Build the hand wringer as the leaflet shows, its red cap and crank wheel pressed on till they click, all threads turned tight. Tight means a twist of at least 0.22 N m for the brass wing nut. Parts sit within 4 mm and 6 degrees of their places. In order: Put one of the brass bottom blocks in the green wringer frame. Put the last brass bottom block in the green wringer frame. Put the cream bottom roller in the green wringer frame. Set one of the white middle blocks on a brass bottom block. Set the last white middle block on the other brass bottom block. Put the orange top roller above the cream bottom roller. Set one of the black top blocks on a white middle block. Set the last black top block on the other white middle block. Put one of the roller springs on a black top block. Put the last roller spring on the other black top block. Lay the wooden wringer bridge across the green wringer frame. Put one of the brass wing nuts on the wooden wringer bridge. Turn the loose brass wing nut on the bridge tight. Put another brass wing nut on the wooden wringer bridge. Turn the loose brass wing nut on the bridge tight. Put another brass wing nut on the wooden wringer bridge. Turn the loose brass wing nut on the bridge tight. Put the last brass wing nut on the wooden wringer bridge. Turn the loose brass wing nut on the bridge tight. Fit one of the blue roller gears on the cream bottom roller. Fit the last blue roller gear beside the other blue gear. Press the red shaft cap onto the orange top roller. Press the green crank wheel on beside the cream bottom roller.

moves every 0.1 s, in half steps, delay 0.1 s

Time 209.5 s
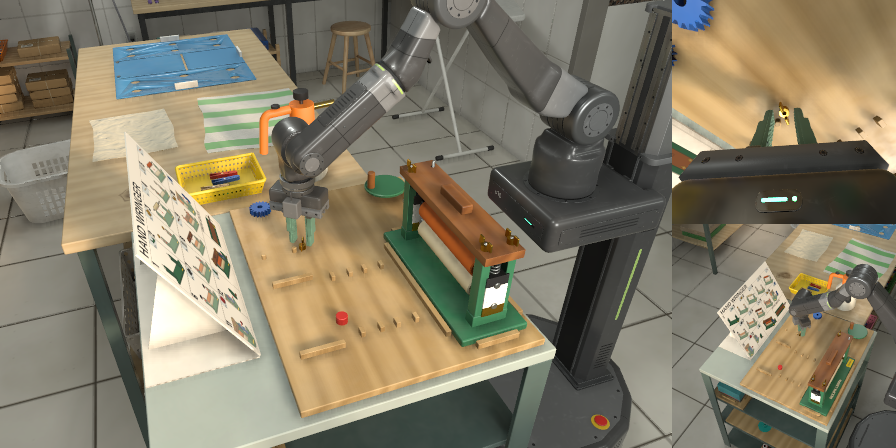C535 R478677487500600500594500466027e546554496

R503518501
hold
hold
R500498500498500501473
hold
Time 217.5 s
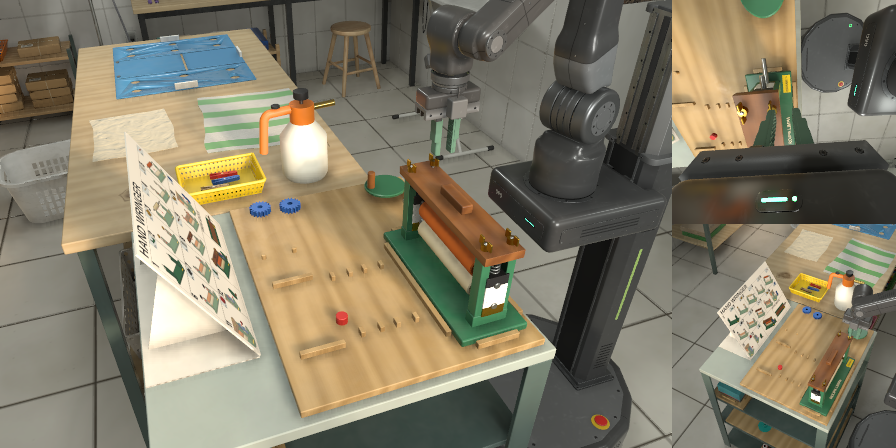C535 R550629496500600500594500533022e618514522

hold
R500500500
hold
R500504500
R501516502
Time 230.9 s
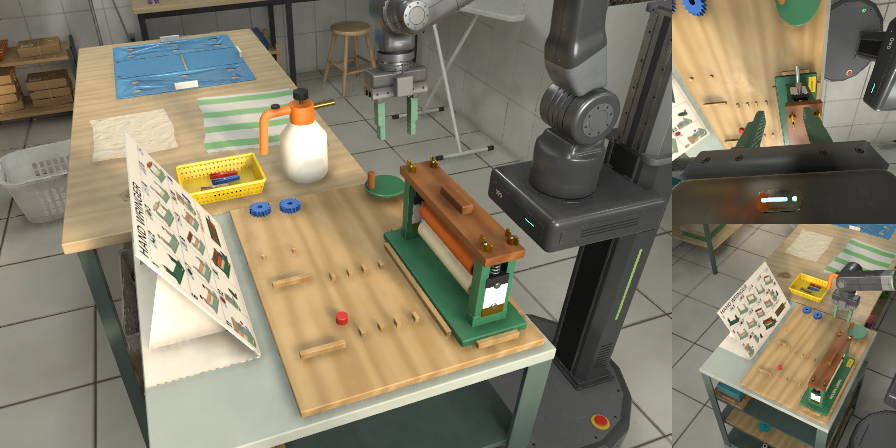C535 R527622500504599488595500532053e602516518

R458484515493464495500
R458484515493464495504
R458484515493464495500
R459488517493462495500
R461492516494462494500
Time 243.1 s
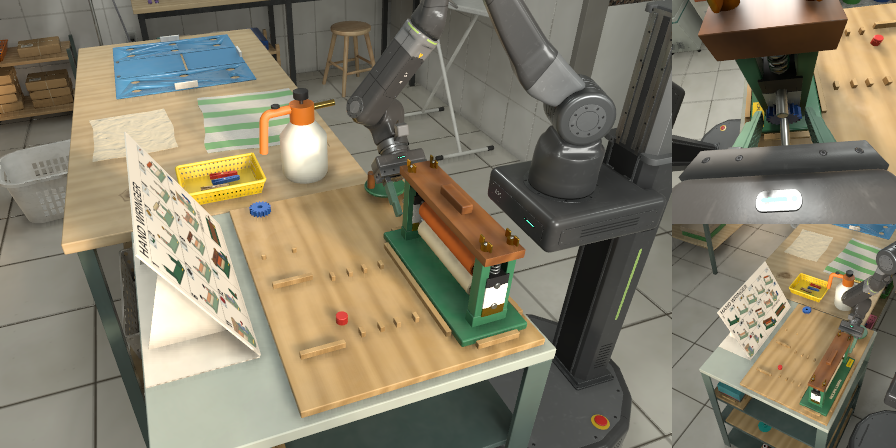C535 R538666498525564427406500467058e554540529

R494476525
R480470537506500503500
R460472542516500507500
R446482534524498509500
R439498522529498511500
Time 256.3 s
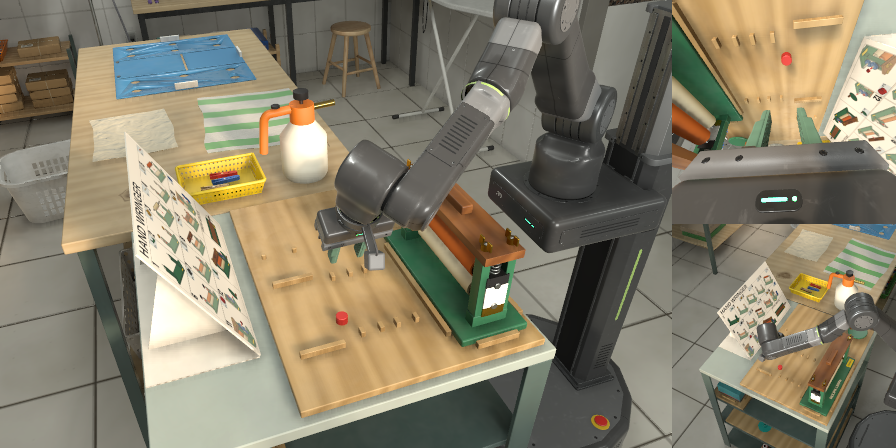C535 R501644434486589543405501467035e573552463

R493594492527500510500
R495584496518500508500
R497568499510500506500
R500552500
R501532502
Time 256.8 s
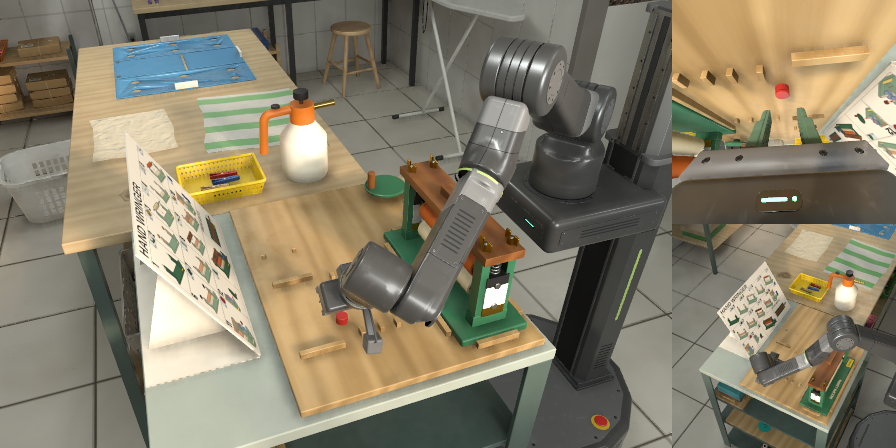C535 R499670432479576561405500468035e567573449

R502512503
hold
hold
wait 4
R500498504
hold
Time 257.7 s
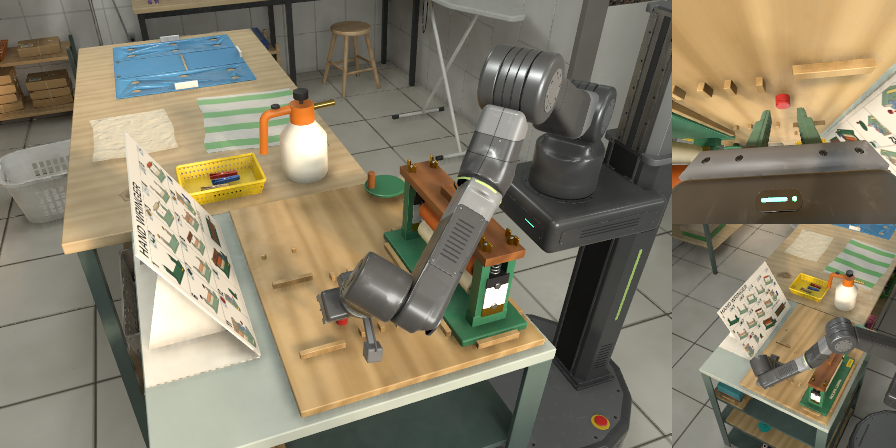C535 R499673432479577561405500468035e567576448

hold
R501498502
R501500502
R501508502
R502518503
R502522503
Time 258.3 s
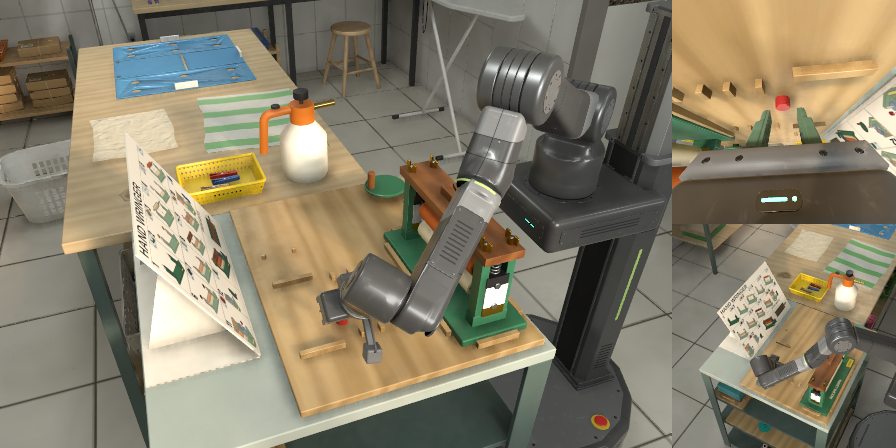C535 R499675432479577561405500468035e566577448

R502522503
R501512502
hold
hold
R502498503500500500465
hold
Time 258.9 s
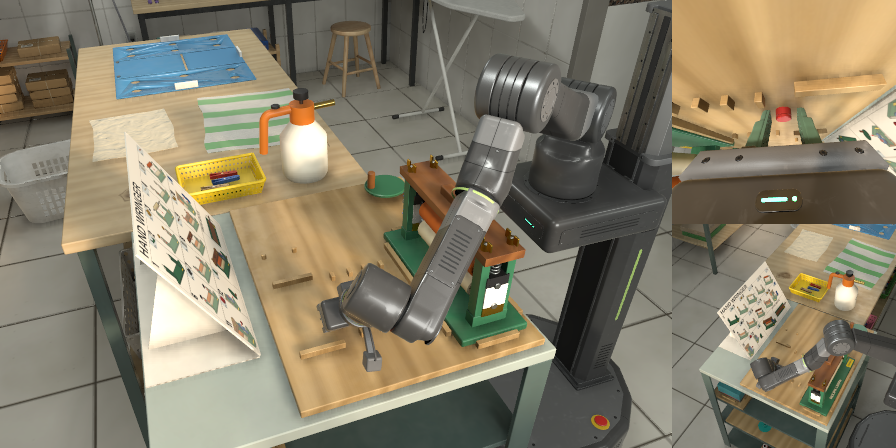C535 R499678432479576561405500468035e566579447

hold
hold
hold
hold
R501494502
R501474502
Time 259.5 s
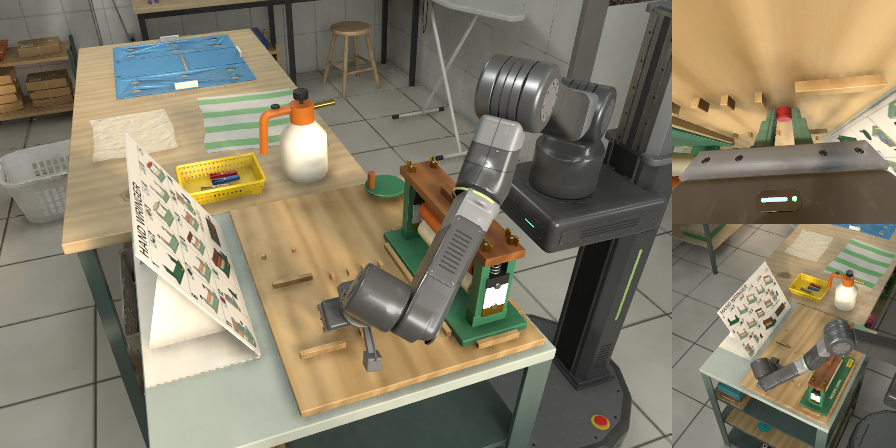C535 R499678432479576561405500468021e566579447

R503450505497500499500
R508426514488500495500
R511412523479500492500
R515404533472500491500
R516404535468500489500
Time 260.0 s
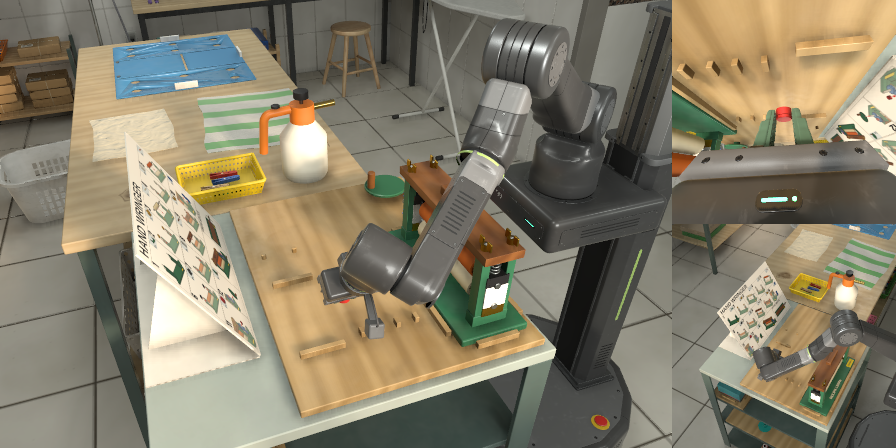C535 R500664435481582554405500467022e568565454

R518404536468500489500
R518404536468500489500
R518404536467500487500
R520404537467500487500
R522414545467500487500
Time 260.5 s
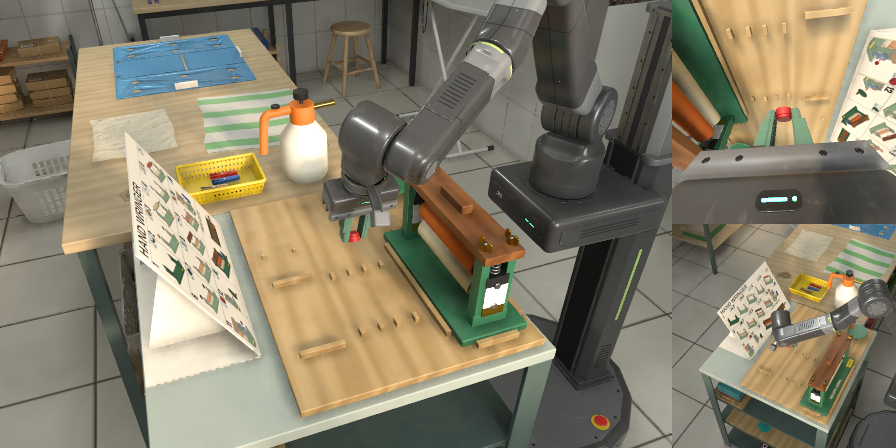C535 R505638444490596527406500467021e577539476

R525424555467500487500
R529442566467500487500
R533458576467500487500
R536476585467500487500
R539488591467500487500
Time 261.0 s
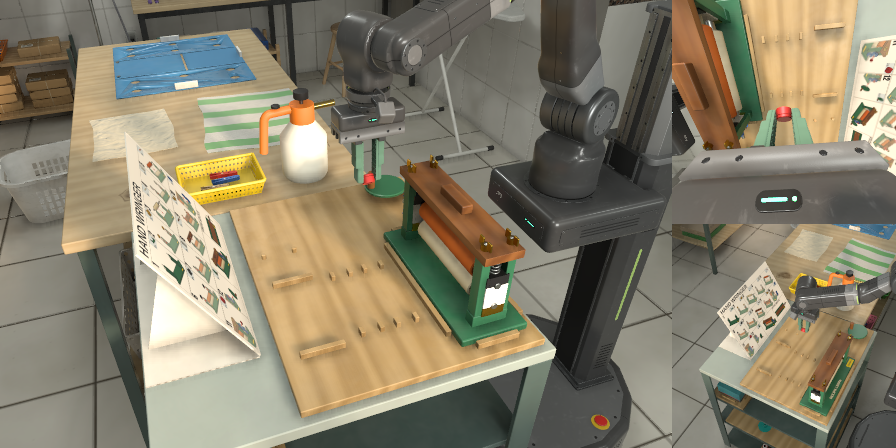C535 R512620459502600495406500467021e588524499

R538496593467500487500
R538502593468500489500
R539512591468500489500
R539524586467500487500
R535542579466500485500
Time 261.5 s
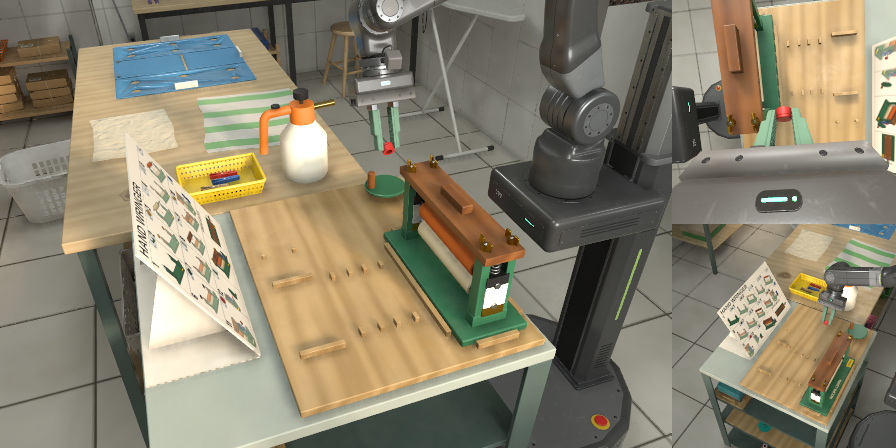C535 R521620481511594467406499467021e595518516

R531556572467500487500
R528568564468500489500
R527574558468498489500
R524574553471498489500
R524568544473500490500
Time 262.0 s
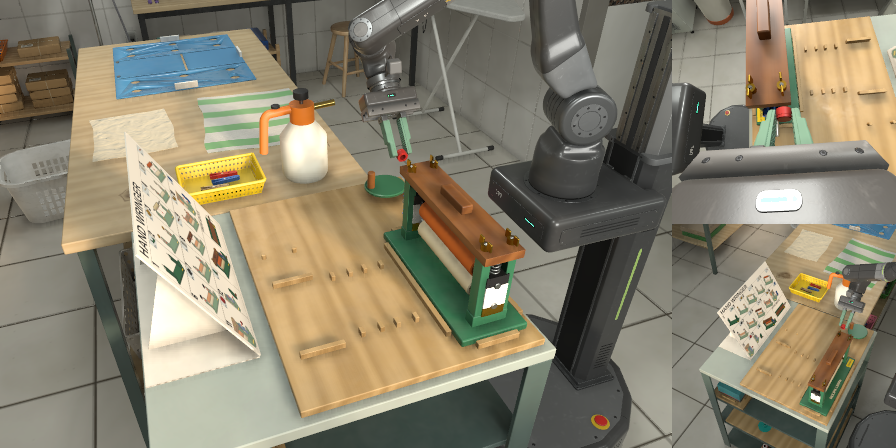C535 R531636503522574437406500467021e580523527

R519552517484500493500
R516536491
R510518485500500500500
hold
hold
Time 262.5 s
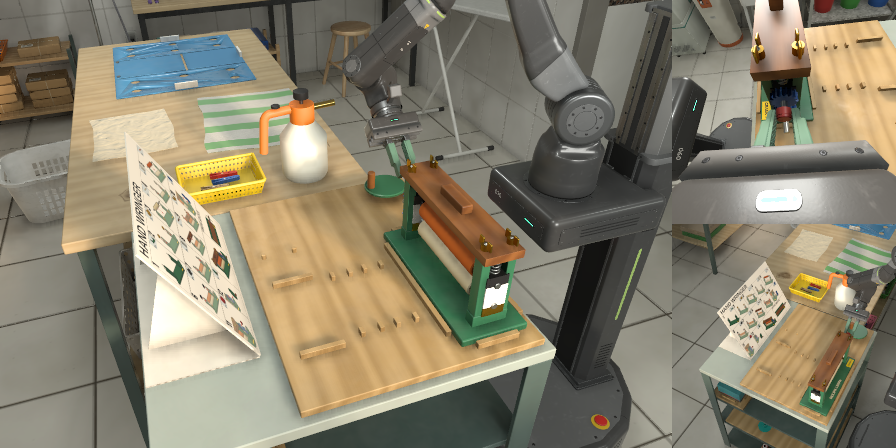C535 R535649507525564428406500467021e567531533

hold
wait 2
R503498498
R504500495
hold
hold
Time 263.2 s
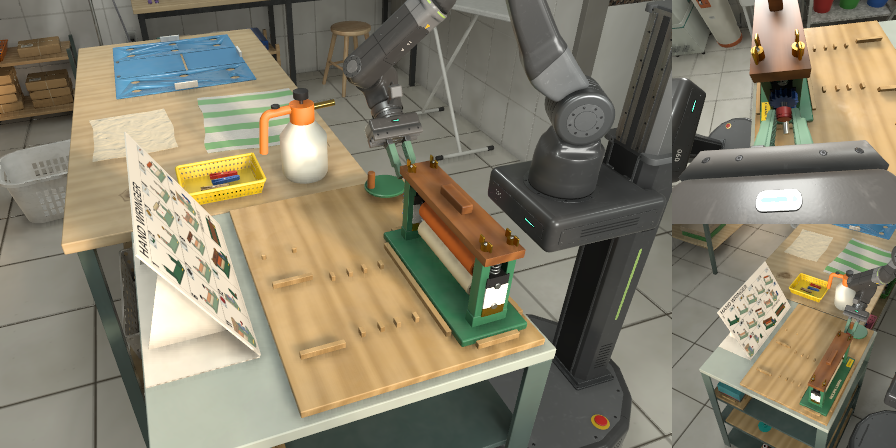C535 R535649506525564427405500467021e567531533

hold
R502514499
R502528496501500502500
R504528495
R506518494
R505508493
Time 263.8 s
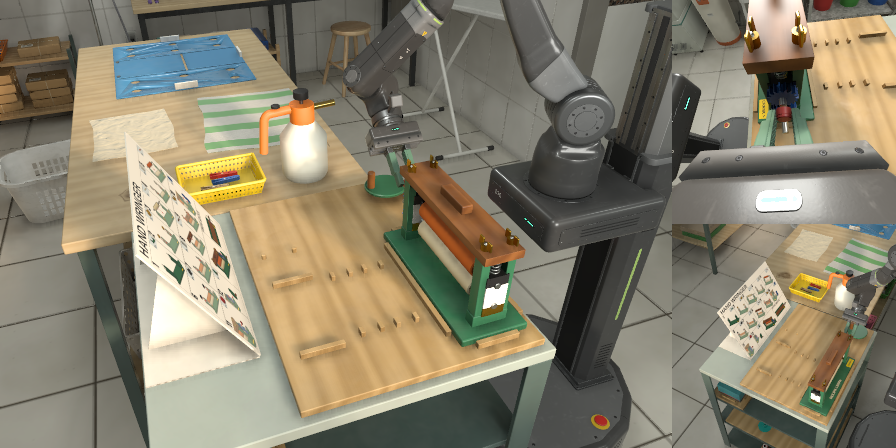C535 R535654505525564428406500467021e563533532

R506502490
R506500490
R507498491
R507498491
R504498491
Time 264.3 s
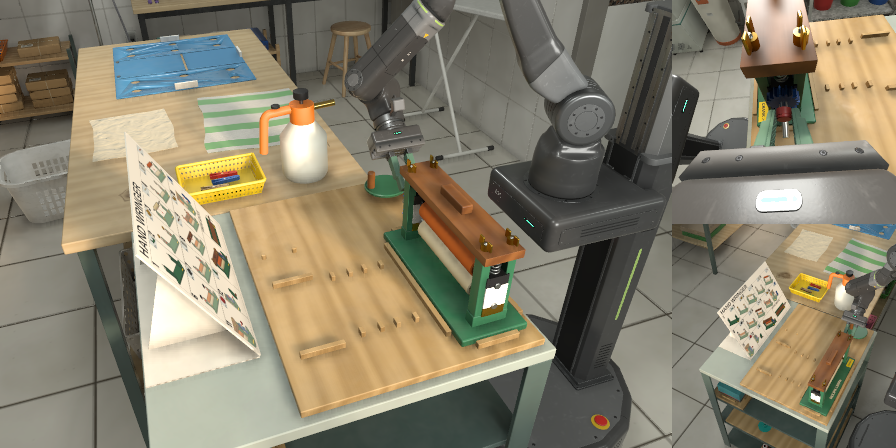C535 R536654503525565428405500467021e563533531

R503500494
hold
hold
hold
R504498495
R506498490
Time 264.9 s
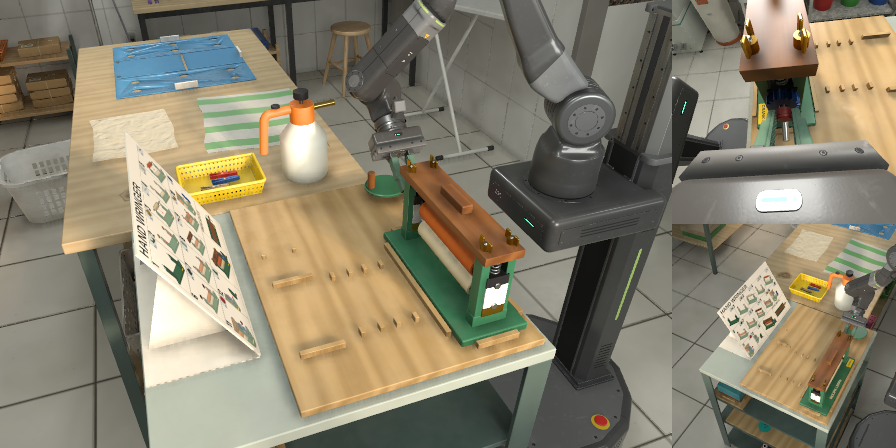C535 R536655502525565428405500467021e563533531

R506498490
R506498487
R507498484
R509498483
R509498483
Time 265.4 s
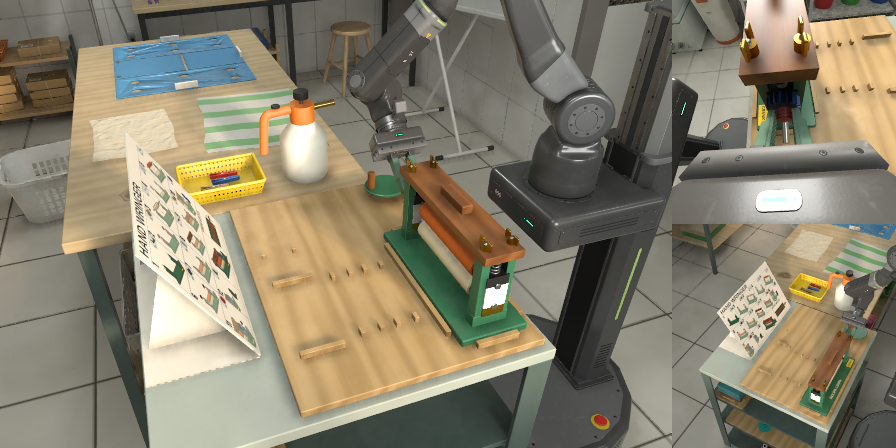C535 R536654501525565428406500467021e564533530

R509498483497500499500
hold
R509500483
hold
R507500489
R505498493
R503498498
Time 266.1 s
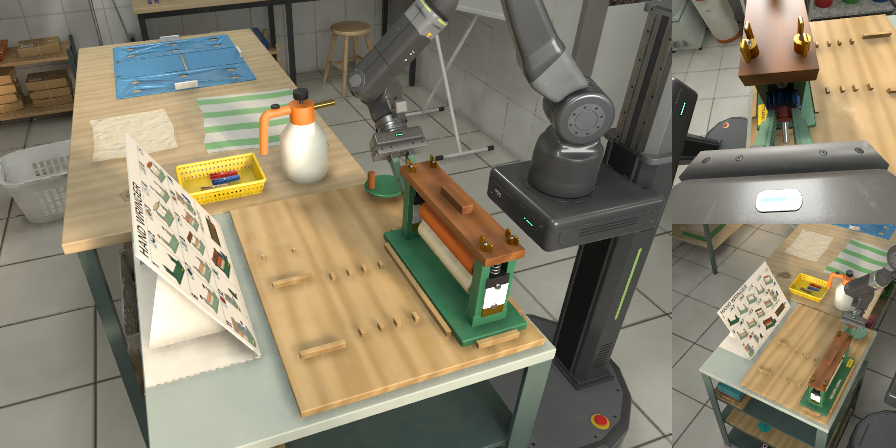C535 R536655501525566429406500467021e564532529

R501498502
R499498505
R499498510
hold
R500498504
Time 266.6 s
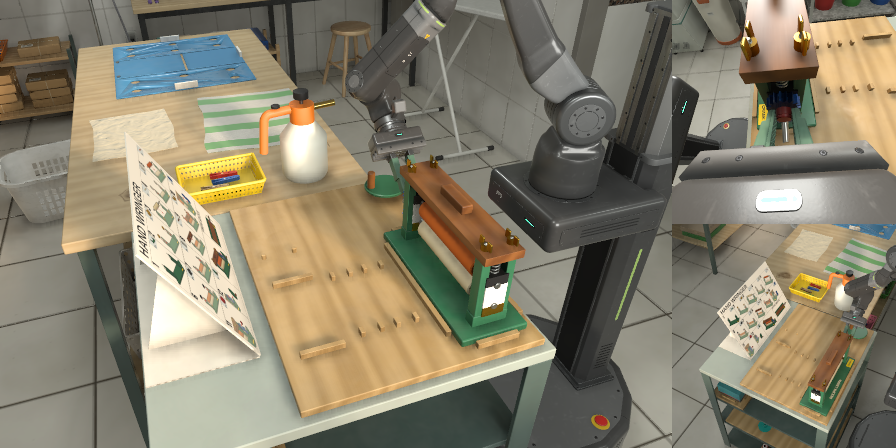C535 R536655502525565428406500467021e563533530

hold
hold
R502498496
R505498493
hold
R504498495500500500510
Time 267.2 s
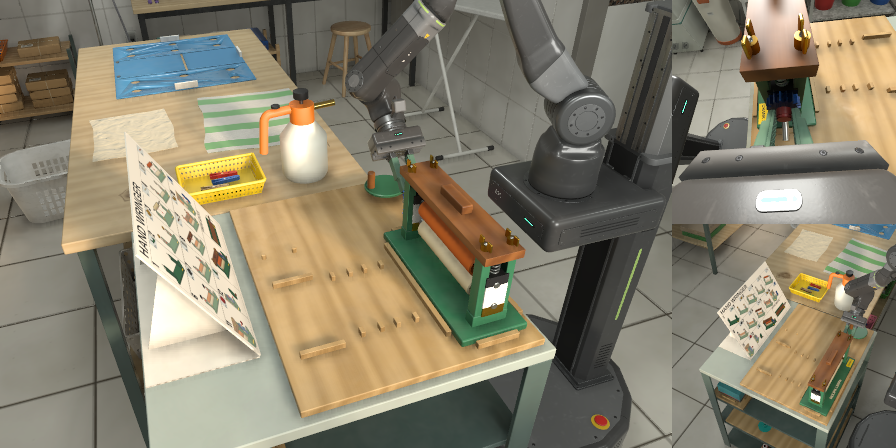C535 R536655502525565428406500467021e563533530

R502498496
hold
hold
R501496502
R496484516
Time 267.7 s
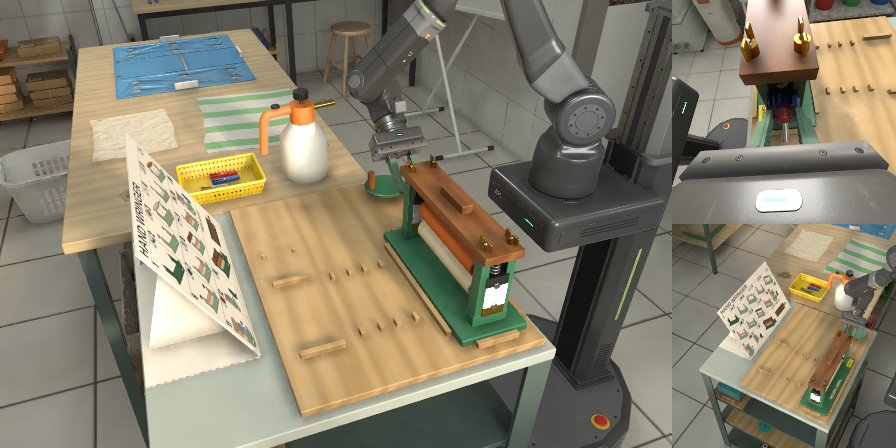C535 R536654501525565428406500467031e563533530

R490472534500502500506
R486472543501512502500
R487480545503524501507
R489492537503532501500
R491502528503534501506
